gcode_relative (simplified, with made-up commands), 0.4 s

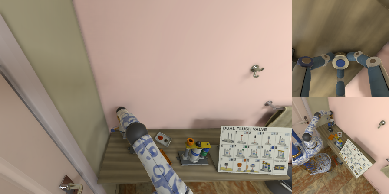R 605 308 15, 0 0 -100, 100 1 0, 33, tips 0 -24 146, 21 12 146, -21 13 146. Base. Camera 29 150 775, 83 -1 -55, -2 -100 0

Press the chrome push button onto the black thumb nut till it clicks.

G91 G1 X0.2 Y-14.8 Z47.6 A0.0 B0.0 C-0.2 S18.2
